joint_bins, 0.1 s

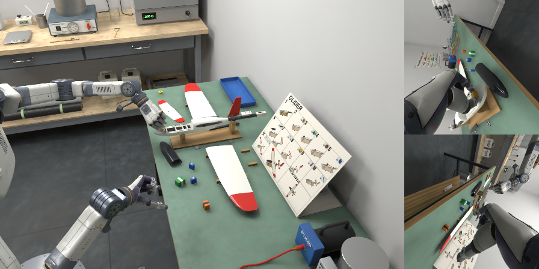R joints 26 38 -20 113 56 -58 -89, 615 -191 134, 90 -4 -44, -6 98 -20, 71, tips 15 -13 123, 15 104 124, 6 44 75, -10 40 66, -21 39 60. L joints 60 46 -55 81 90 -52 -80, 690 230 99, 60 2 -80, -4 100 0, 4, tips 15 -34 124, 16 -60 125, 7 -45 62, -10 -43 56, -22 -42 51. Torso joints 705. Base. Camera 563 -962 1000, 19 76 -62, 97 -25 -1

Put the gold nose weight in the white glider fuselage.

132 127 125 125 143 116 134 189 128 128 128 128 128 128 128 128 128 128 128 128 128 128 128 128 128 128 128 128 128 128 0 128 128 128 128 128 128 128 128 128 128 128 128 128 128 128 128 128 128 128
